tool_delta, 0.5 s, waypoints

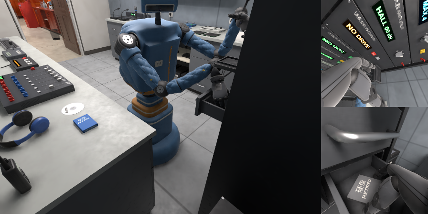R 331 487 688, 41 91 -10, -33 5 -94, 59, tips 17 -5 124, 28 97 125, 6 44 74, -13 40 66. L 388 137 921, -76 -7 -65, -56 -43 70, 96, tips 17 13 122, 29 -106 124, 6 -107 125, -18 -107 121. Camera 544, 0 57 82, 100 1 0

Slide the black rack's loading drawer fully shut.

R507492454507503483501t500499500i499499500m500500500r500500500 L500500501500500500500
